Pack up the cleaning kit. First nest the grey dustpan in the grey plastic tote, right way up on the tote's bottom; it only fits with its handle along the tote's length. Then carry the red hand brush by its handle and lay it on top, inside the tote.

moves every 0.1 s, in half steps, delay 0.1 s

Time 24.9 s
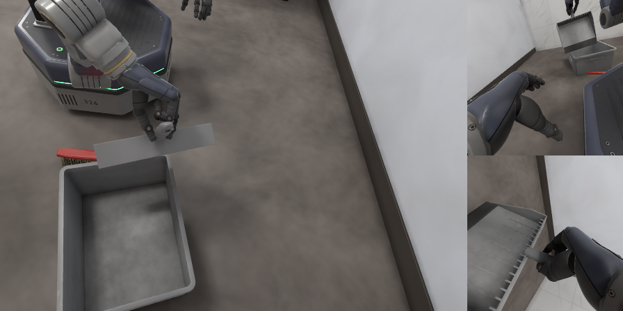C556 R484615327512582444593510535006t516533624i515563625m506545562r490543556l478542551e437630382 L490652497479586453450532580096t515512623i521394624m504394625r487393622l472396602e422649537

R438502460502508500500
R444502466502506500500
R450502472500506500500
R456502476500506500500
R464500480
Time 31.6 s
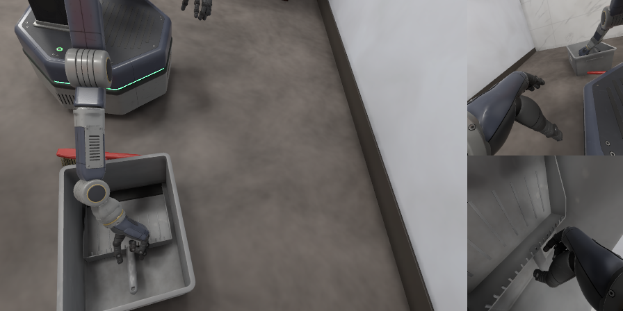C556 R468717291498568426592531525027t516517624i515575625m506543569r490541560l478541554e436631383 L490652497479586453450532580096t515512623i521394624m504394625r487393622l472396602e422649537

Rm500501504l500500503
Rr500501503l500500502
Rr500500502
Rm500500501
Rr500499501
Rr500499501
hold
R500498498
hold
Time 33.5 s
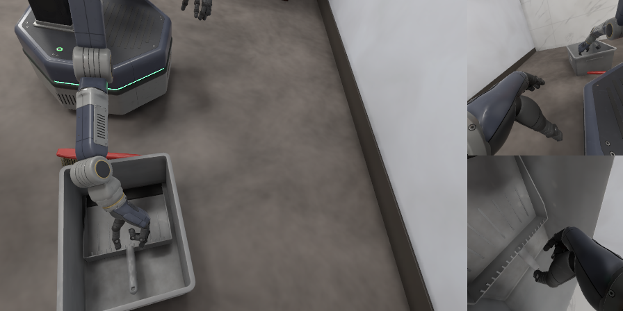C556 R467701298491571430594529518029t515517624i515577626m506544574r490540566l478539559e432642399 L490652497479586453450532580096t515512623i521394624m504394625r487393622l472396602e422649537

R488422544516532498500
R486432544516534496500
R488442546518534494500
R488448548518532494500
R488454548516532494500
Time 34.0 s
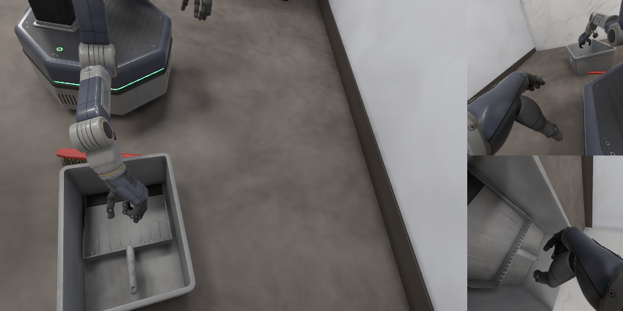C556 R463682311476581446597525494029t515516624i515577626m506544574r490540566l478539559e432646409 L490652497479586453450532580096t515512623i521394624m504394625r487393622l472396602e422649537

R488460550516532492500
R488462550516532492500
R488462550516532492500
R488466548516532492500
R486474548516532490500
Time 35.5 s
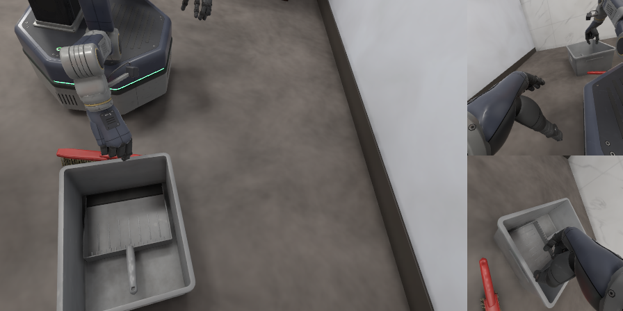C556 R453667351485599503564511424029t515516624i515577626m506544574r490540566l478539559e430650433 L490652497479586453450532580096t515512623i521394624m504394625r487393622l472396602e422649537

R480512538504532484500
R478518536504532484500
R478522536502532482500
R476526534500532482500
R476528532500532484500e502476576
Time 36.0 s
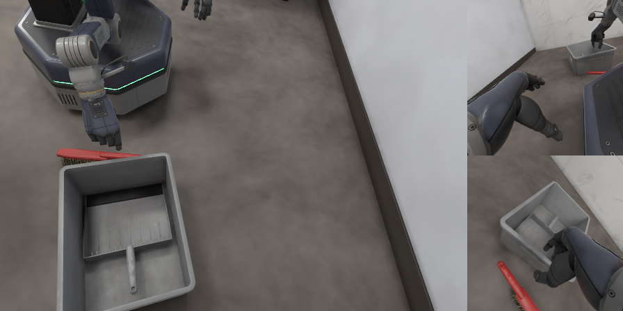C556 R449671361503600508539506408029t515516624i515577626m506544574r490540566l478539559e427648450 L490652497479586453450532580096t515512623i521394624m504394625r487393622l472396602e422649537

R476532532500530484500e508472572
R474544532500530484500e510470570
R474556528500528484500
R478564520498524486500
R480566514498518490500
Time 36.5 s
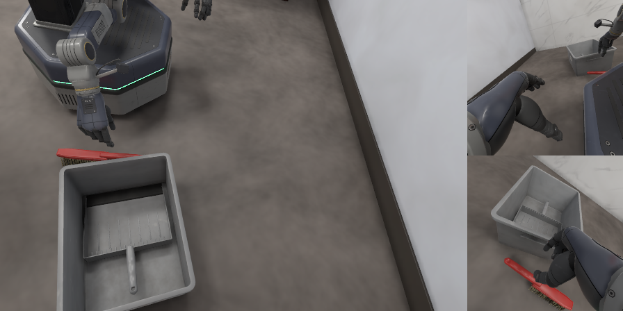C556 R443682370520598505512503401029t515516624i515577626m506544574r490540566l478539559e428640469 L490652497479585453450532580096t515512623i521394624m504394625r487393622l472396602e422650537

R484560510498514494500
R488548506498510496500
R492536502498506496500
R494524502500504498500
R496512502
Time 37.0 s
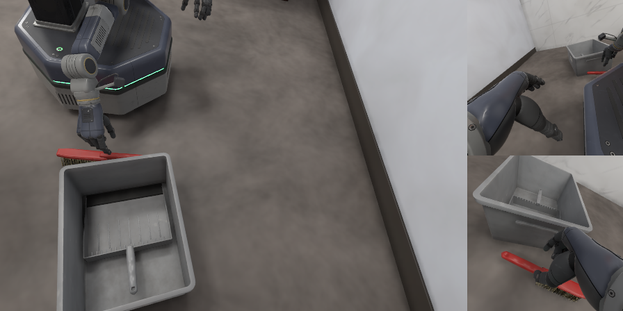C556 R439696372527596500500500400029t515516624i515577626m506544574r490540566l478539559e429637474 L490652497479585452450532580096t515512623i521394624m504394625r487393622l472396602e422650537

hold
R500500500
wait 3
R500500500
R500502498
hold
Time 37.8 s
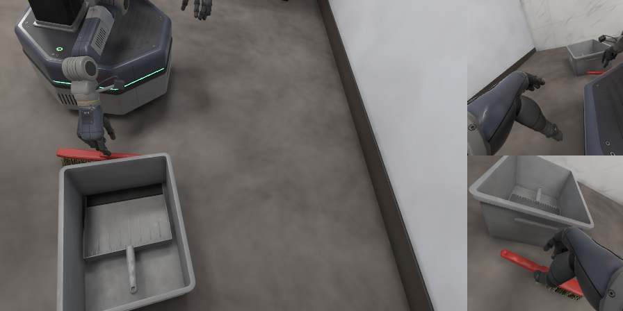C556 R439698372527596500499501400029t515516624i515577626m506544574r490540566l478539559e429637474 L490652497479585452450532580096t515512623i521394624m504394625r487393622l472396602e422650537

hold
hold
Re512498500
Re522500500
Re526502498
R502500500e524502498
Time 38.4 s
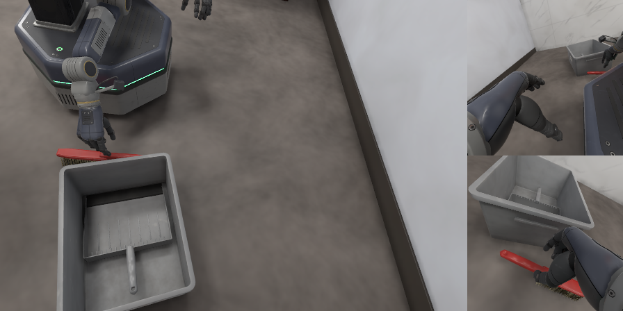C556 R439698372527596500499501400029t515516624i515577626m506544574r490540566l478539559e431637474 L490652497479585452450533580096t515512623i521394624m504394625r487393622l472396602e422649537

R504508500e508500498
R506522500500500498500e502500498
R510536502498500498500e504502496
R514548502
R516550500
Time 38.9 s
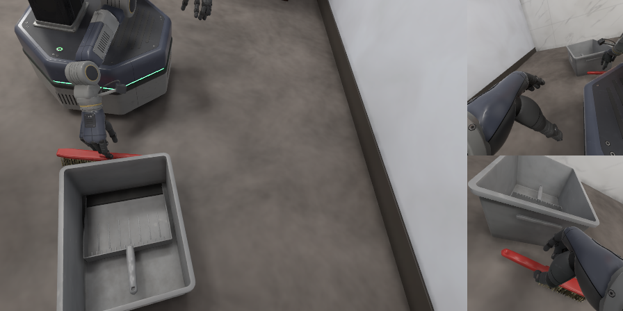C556 R440703372528596500499500400029t515516624i515577626m506544574r490540566l478539559e434638473 L490652497479585452450532580096t515512623i521394624m504394625r487393622l472396602e422649537

R514544500
R510534500
R508526500
R506520500e504504494
R504516500e508502494
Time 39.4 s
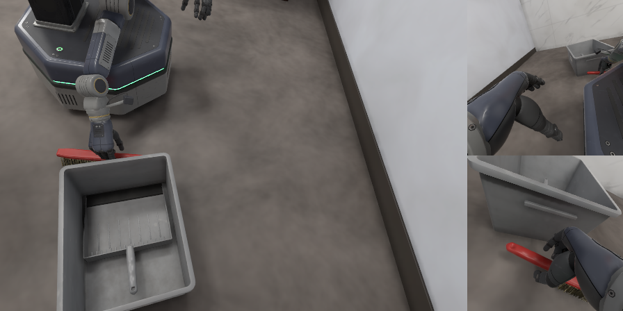C556 R444714372528596500499500400029t515516624i515577626m506544574r490540566l478539559e433639471 L490652497479585453450532580096t515512623i521394624m504394625r487393622l472396602e422650537

R502510500e508502496
Re504500498
hold
Rt500503500i500497500
Rt500505500i500494500
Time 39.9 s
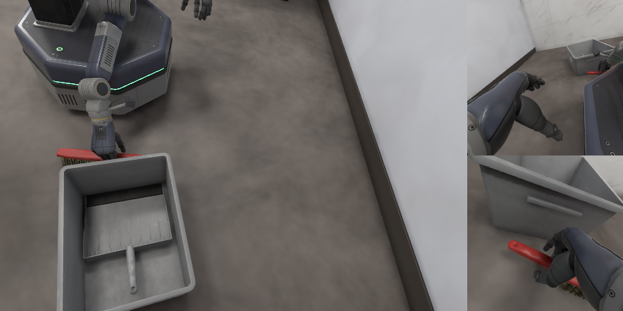C556 R444716372528596500499500400029t515516624i515577626m506544574r490540566l478539559e434640470 L490652497479585452450532580096t515512623i521394624m504394625r487393622l472396602e422649537

Rt500505500
Rt500504500i500494500
Rt500504500i500494500
Ri500494500
Rt500504500i500494500
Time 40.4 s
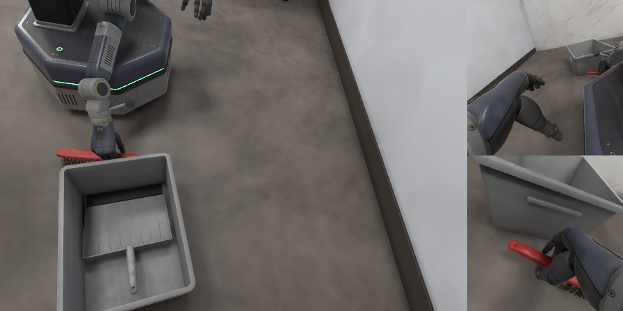C556 R444716372528596500499500400018t515523624i515568626m506544574r490540566l478539559e434640470 L490652497479585452450532580096t515512623i521394624m504394625r487393622l472396602e422649537

Rt500504500i500494500
Rt500504500i500493500
Rt500504500i501493500
Rt499500500i500497499
Rt501510497i502489496m500500499r500500499
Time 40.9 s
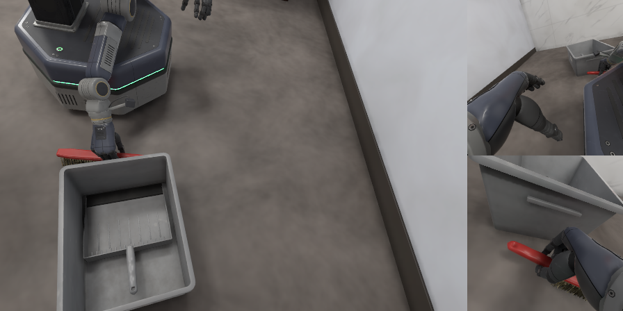C556 R444716372528596499499500400010t515527625i516561627m506544574r490540566l478539559e434640470 L490652497479585452450532580096t515512623i521394624m504394625r487393622l472396602e422649537

Rt502522493i504479491m500500497r500500497l501500497
Rt504532488i506471486
Rt503531488m500500497r500500497
Ri504470485m500500497r500500497l501501498
Rm500500497l501501498
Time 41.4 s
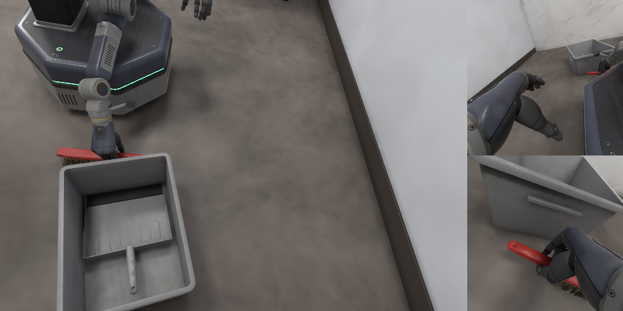C556 R444716372528596500499500400008t515529624i516559625m506544571r490540562l479539556e434640470 L490652497479585453450532580096t515512623i521394624m504394625r487393622l472396602e422649537

Rm500500497r500500497l500501498
hold
R500490500500498502500m500500497r500501497l500500498
R498480500500498504500
R498468500500500506500m500500497r500501498l500501498e494494512
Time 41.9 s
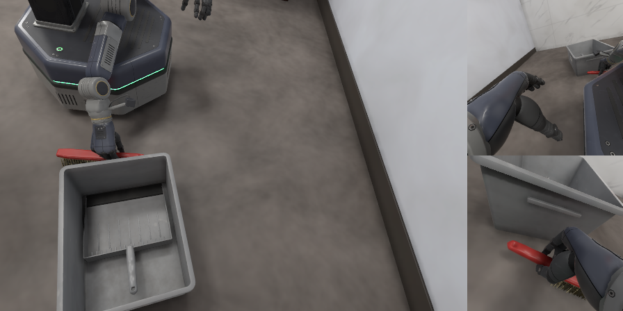C556 R444715372526596500500500400008t515529624i516559625m507544566r490541558l479540553e434639470 L490652497479585453450532580096t515512623i521394624m504394625r487393622l472396602e422649537

R498460500500500510500e488492516
R498450500500500514500e490490516
R498442500500500516500t504530488m500501498r499501499l500501499e488490516
R500438500500500520500e486492514
R498436500500500526500e484496508
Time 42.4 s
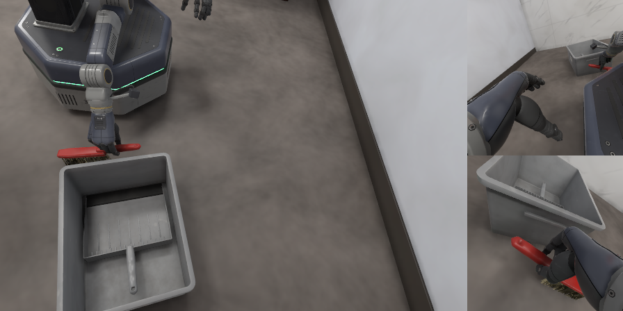C556 R443702372515599500499500400008t515529624i516559625m507545563r490542557l478542551e432637474 L490652497479585453450532580096t515512623i521394624m504394625r487393622l472396602e422649537

R498438500500500528500e482500502
R496442500500500528500e480502496
R494440498500500528500e478506488
R494434498500500528500
R494432498500500524500
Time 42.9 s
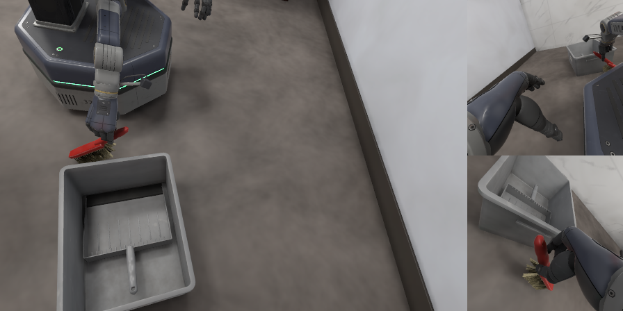C556 R441686372489599499499499400008t516529624i516559625m507545563r490542556l478542551e427637474 L490651497479585453450532580096t515512623i521394624m504394625r487393622l472396602e422650537

R496432496502500518500
R498440496502498512500
R498450496
R498462498500500504500
R498472498
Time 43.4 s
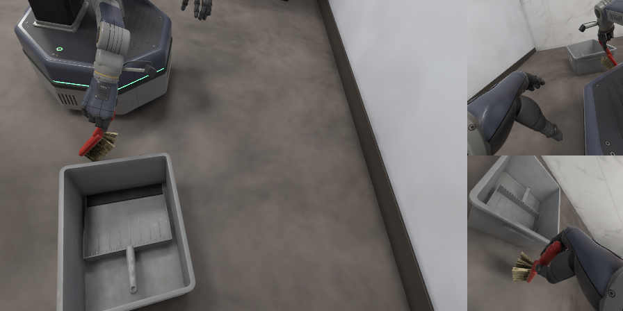C556 R440670371478597500500500400008t516528624i517559625m507545562r490542556l478542551e426641468 L490652497479585453450532580096t515512623i521394624m504394625r487393622l472396602e422650537

R500484500
hold
R500498500500500502500
hold
hold
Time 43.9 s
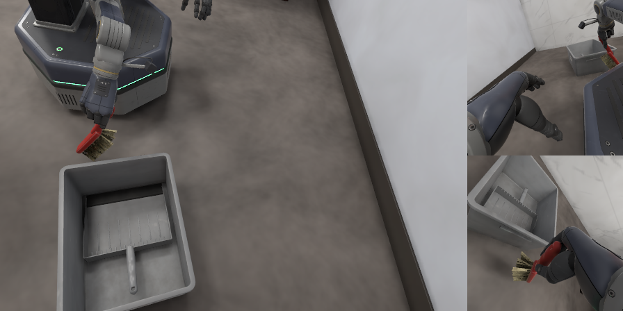C556 R440668371476597500500500400008t516528624i517559625m507545562r490542556l478542551e425642466 L490652497479585453450532580096t515512623i521394624m504394625r487393622l472396602e422650537

R500486500
R502474500500502500500
R504462498
R506454498498504502500
R508442498496506502500
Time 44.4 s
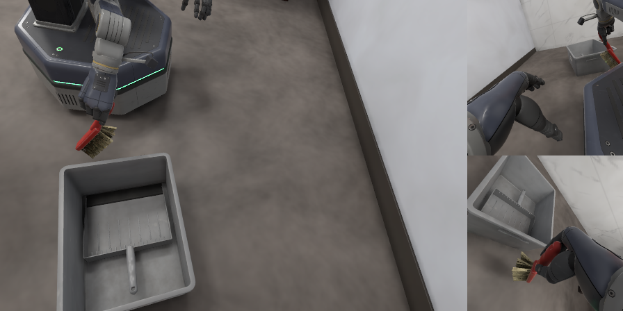C556 R441662371476597500498499400008t516528624i517559625m507545562r490542556l478542551e425643463 L490652497479585453450532580096t515512623i521394624m504394625r487393622l472396602e422650537

R510432496494506500500
R512420496488508500500
R512414494482510500500
R514414492476510500500t503531487i505471486r500501499
R516420486472510498500
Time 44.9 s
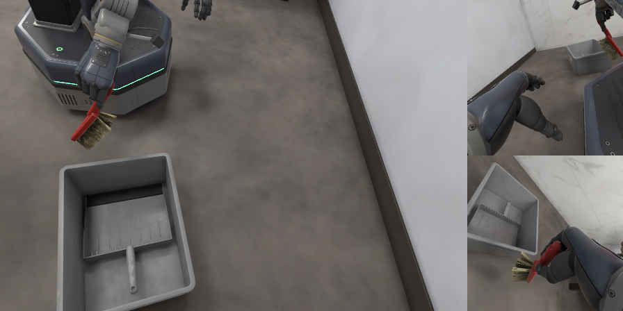C556 R444642369476597490491487401008t516528624i516559625m507545562r490542556l478542551e425648447 L490652497479585453450532580096t515512623i521394624m504394625r487393622l472396602e422650537

R516436472472514498500
R518452456474516498500
R520464440478518496500
R520474426484520494500e518492408
R520486414496522494500
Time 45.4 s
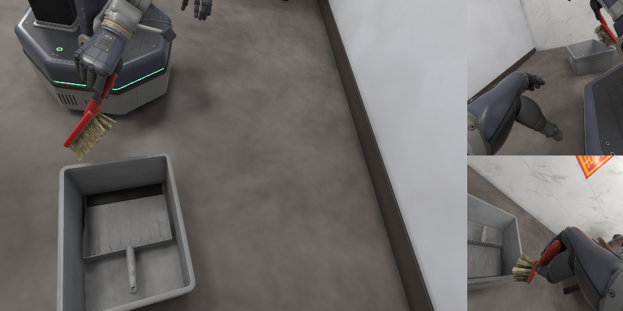C556 R449627357476593471476466409008t517529624i516559625m507545562r490543556l478542551e428650427 L490652497479585453450532580096t515512623i521394624m504394625r487393622l472396602e422650537

R518496410506524494500
R516504412512522492500
R514510416518522494500
R510516422522520496500
R508522428524518496500
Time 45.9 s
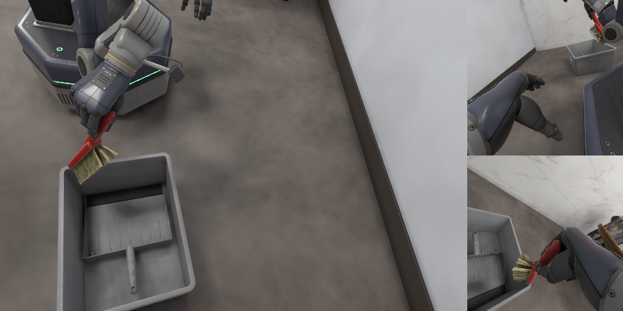C556 R453629333476596486455476414008t517529624i516559625m507545562r490543556l478542551e435642400 L490652497479586453450532580096t515512623i521394624m504394625r487393622l472396602e422649537

R506534432524518496500e518466448
R504548438524516498500e514470458
R500566452520512498500e508486482
R496580470514508500500e500504504
R490590490e490520526
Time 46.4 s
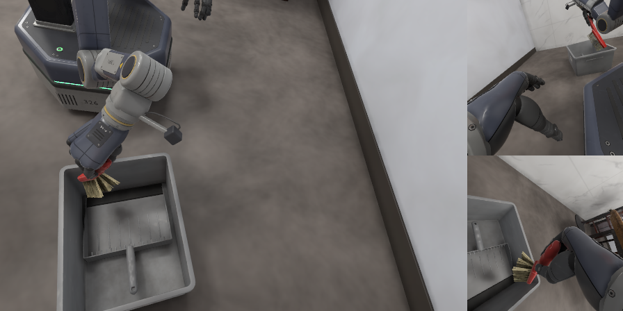C556 R454642318479597510442496419008t517529624i516559625m507545562r490543556l478542551e440634387 L490652497479586453450532580096t515512623i521394624m504394625r487393622l472396602e422650537

R486592504502500500500
R484588512
R484582514
R486574512
R490566508
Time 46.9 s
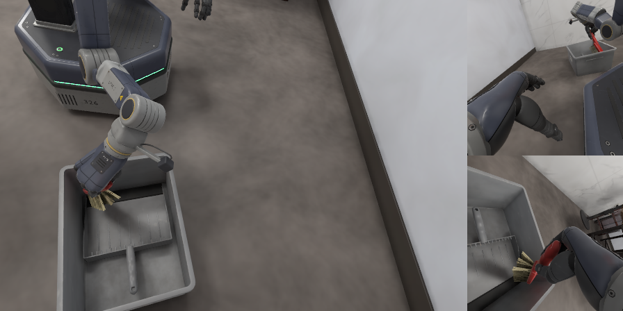C556 R451666319479597512441497419008t517529624i516559625m507545562r490543556l478542551e437641397 L490652497479586453450532580096t515512623i521394624m504394625r487393622l472396602e422650537

R496556502t502531488
R504546498
R516534492
R526526484500498498500
R536524476496498496500
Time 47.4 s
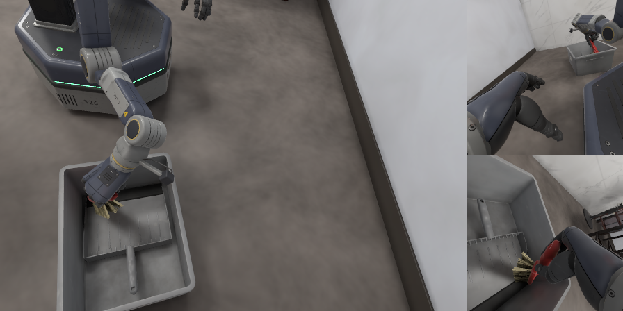C556 R452680318479597511441497419008t517529624i516559625m507545562r490543556l478542551e436643401 L490652497479586453450532580096t515512623i521394624m504394625r487393622l472396602e422650537

R542530474494498492500
R542536474490498486500
R542536474486498480500
R538540478484498476500
R534540480484496474500
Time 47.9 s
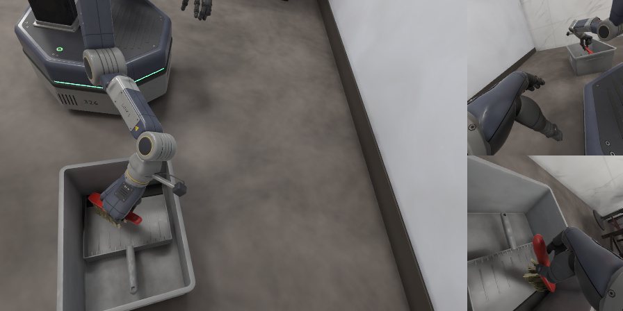C556 R464689311490599503443497418008t515529624i516559625m507545562r490543556l478542551e440640397 L490652497479586453450532580096t515512623i521394624m504394625r487393622l472396602e422650537

R530542482484496476500
R526542484486498478500e492504504
R524540486488498480500
R520538486488498482500
R518538488490498486500
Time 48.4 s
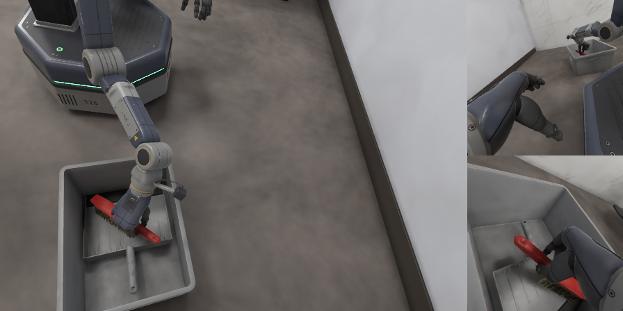C556 R472701306510599491444498417008t515529624i516559626m507545562r490543556l478542551e439641399 L490652497479586453450532580096t515512623i521394624m504394625r487393622l472396602e422650537

R516534490492500488500
R512530490494500490500
R510526492494498490500
R510524494
R508522496496500494500
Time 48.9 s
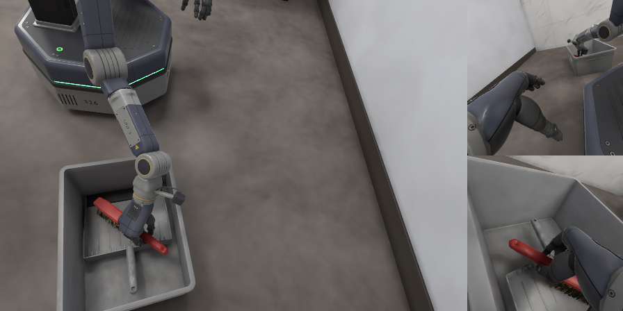C556 R476711303519597485445498417008t515529624i516559626m507545562r490543556l478542551e440641397 L490652497479586453450532580096t515512623i521394624m504394625r487393622l472396602e422650537

R506518496
R504514498498500496500
hold
hold
hold
R500502500t501516495i503484494
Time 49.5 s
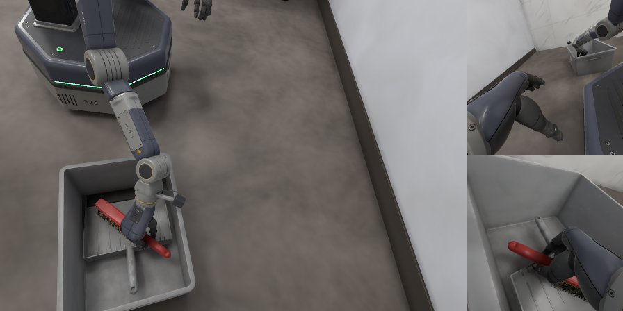C556 R478714302522596483445498417008t515529624i516559626m507545562r490543556l478542551e442639396 L490652497479586453450532580096t515512623i521394624m504394625r487393622l472396602e422649537

Rt500500501i500499500
Rt500499500i500501500
Rt500498500i499503500
Rt500497499i499504499
Rt500494499i499509499m500500502r500499502l500499501
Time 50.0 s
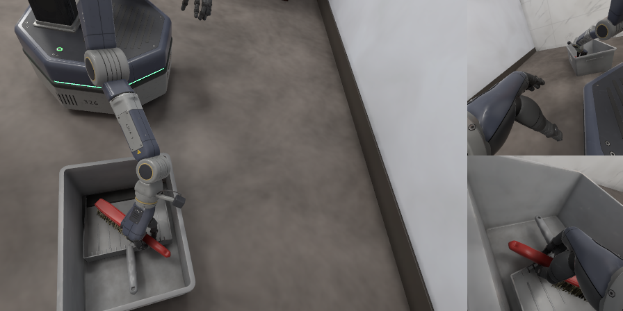C556 R478715302522596483445498417013t515526624i515562626m507545562r490543556l478542551e442639396 L490652497479586453450532580096t515512623i521394624m504394625r487393622l472396602e422650537

Rt500490500i500513500m500497504r500498506l501498505
Rt500494500m500500505r500499504l500499503
Rm500500506r500499503l501498505
Rm500500506r500499505l501499504
R498492502m500500506
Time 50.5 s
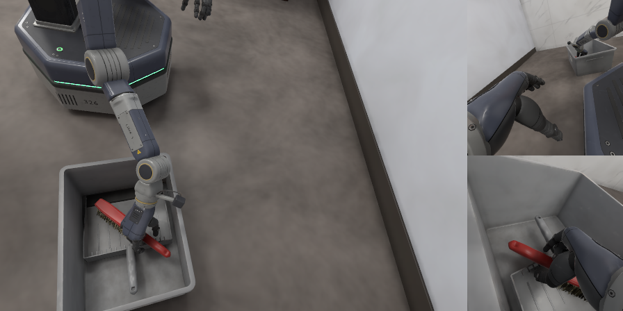C556 R478715302522596483445498417027t515518624i515575625m507544569r490541561l478540556e442639396 L490652497479586453450532580096t515512623i521394624m504394625r487393622l472396602e422650537

R498482502r500500504
R496470504l500500501
R494460504498500500500l500500501
R492452508
R492444512498500498500
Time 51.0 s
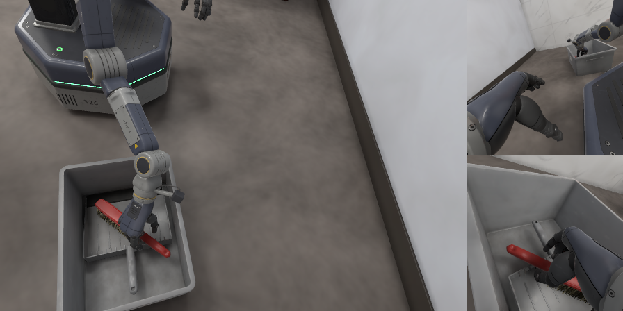C556 R477708303522596483445498417027t515518624i515575626m507544574r490540566l479539559e440641399 L490652497479586453450532580096t515512623i521394624m504394625r487393622l472396602e422650537

R490434516494500498500
R490424520492500498500
R488416526490500496500
R488410534486500494500
R486408540484500494500
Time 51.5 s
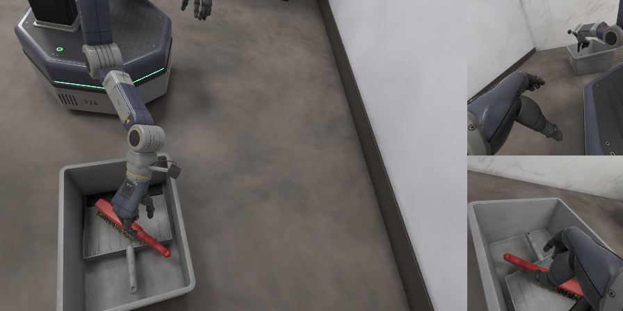C556 R474688308524594476444493417027t515518624i515575626m507544574r490540566l479539559e435646409 L490652497479586453450532580096t515512623i521394624m504394625r487393622l472396602e422650537

R484408542484500494500
R484416538484500494500
R486428534486500494500
R490446526490500496500
R494462518492500498500
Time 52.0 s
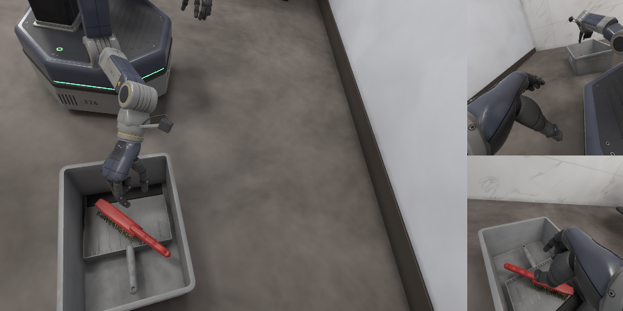C556 R470666318529588463444485419027t515518624i515575626m507544574r490540566l479539559e431649422 L490652497479586453450532580096t515512623i521394624m504394625r487393622l472396602e422650537

R496478512
hold
R500496500
R500498500
hold
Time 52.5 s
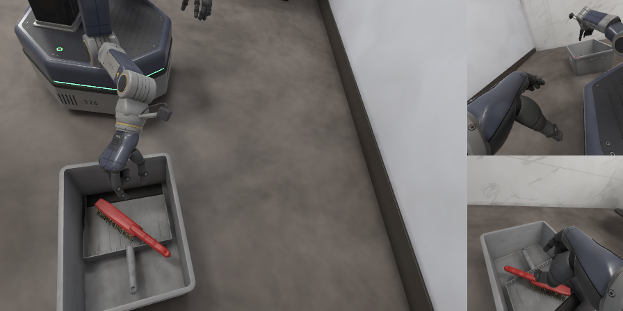C556 R470662320530587461444483419027t515518624i515575626m507544574r490540566l479539559e430650425 L490652497479586453450532580096t515512623i521394624m504394625r487393622l472396602e422650537

hold
hold
hold
hold
hold
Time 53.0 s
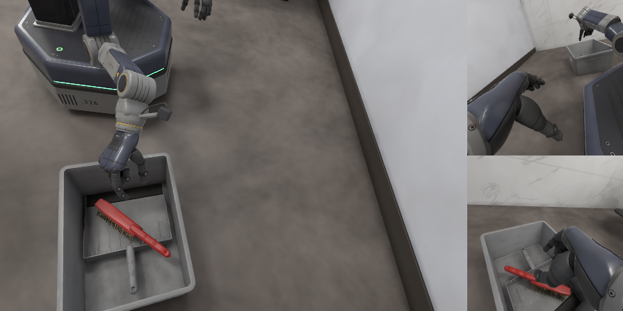C556 R470662320530587461444483419027t515518624i515575626m507544574r490540566l479539559e430650425 L490652497479586453450532580096t515512623i521394624m504394625r487393622l472396602e422650537

hold
hold
hold
hold
hold
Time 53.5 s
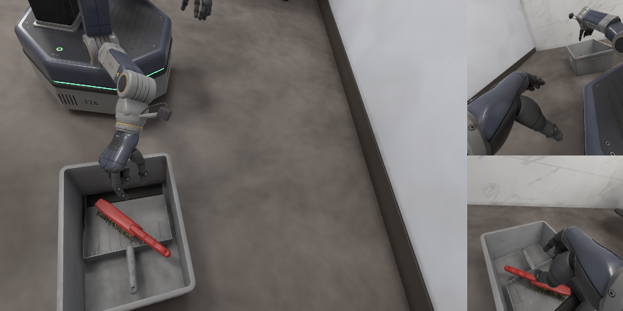C556 R470662320530587461444483419027t515518624i515575626m507544574r490540566l479539559e430650425 L490652497479586453450532580096t515512623i521394624m504394625r487393622l472396602e422650537

done
